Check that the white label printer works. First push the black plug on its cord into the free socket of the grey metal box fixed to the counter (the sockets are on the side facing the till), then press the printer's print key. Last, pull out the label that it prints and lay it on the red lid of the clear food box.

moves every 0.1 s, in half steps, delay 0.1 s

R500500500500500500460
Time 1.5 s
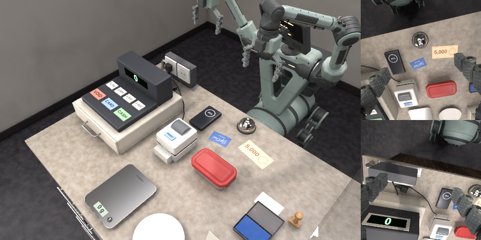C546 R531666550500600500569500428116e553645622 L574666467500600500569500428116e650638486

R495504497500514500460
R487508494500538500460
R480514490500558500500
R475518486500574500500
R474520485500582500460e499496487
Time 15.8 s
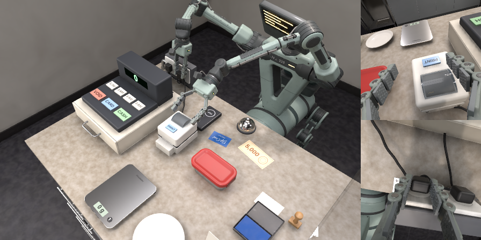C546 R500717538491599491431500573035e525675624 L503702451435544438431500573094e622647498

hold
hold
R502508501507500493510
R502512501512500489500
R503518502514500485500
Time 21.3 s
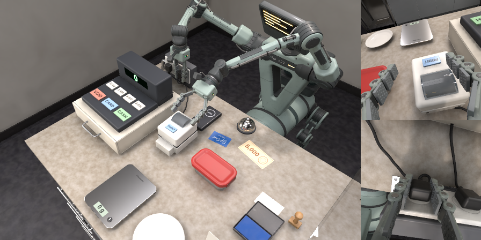C546 R500723538498600498431500572035e524675621 L502703450435545438431500573094e622647498

hold
R513502513506500494505e494506494
R504502505
R500502500
R497502498
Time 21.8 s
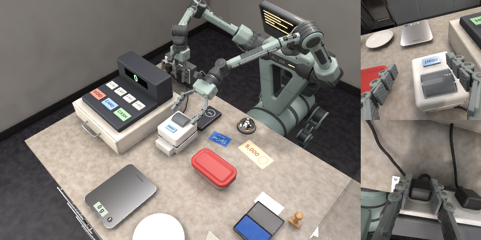C546 R500723538499600499431500572035e523676620 L503702451435544438431500573094e622647498

R495502497
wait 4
R498502499
hold
hold
hold
R500500500
hold
hold
hold
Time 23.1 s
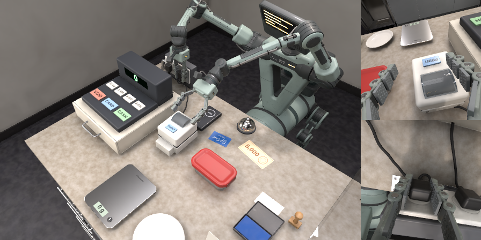C546 R500723538500600500431500572035e523675619 L503702451435544438431500573094e622647498

R500500500500500500517 L501506527507496493487e498508482
L502514549514492485500e494518465
L498528539513492487500e483526463
L492540516508494491500e478532467
L488538500505498496500e480530468
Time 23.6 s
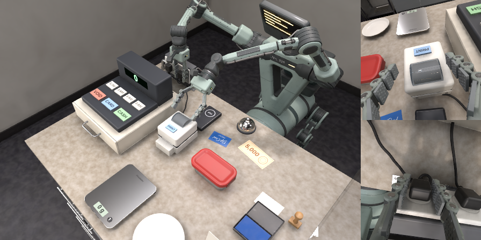C546 R500722538500600500431500572048e523675619 L503706459442554439428500569089e621650492

L490528493e488526471
L496514495e495514482
hold
hold
hold
R494484494 L500500500500500500481
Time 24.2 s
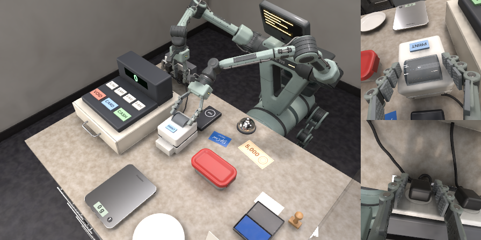C546 R500723538500600500431500572052e523675619 L501711458443556440427500569081e618656487

R488466490 Le499508487
R487448491 L500500500
R486436496 Le498510484
R484428506
R483428515 L500500500e499508487
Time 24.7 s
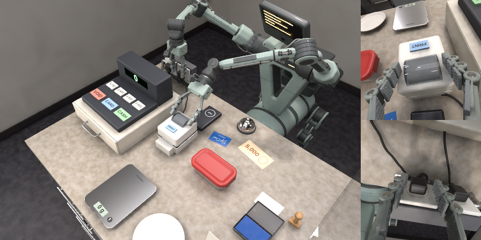C546 R497712537501600500431500572052e525671614 L501712458443556440427500569081e618657484

R483432530 L495500504500496500500e491514492
R486438541 L495502504500488500500e481516504
R485448550e523474520 L493500507500484500500
R487458553e529470526 L492500505500480500500e468522520
R490466548e523480524 L492500505500476500500e461534516
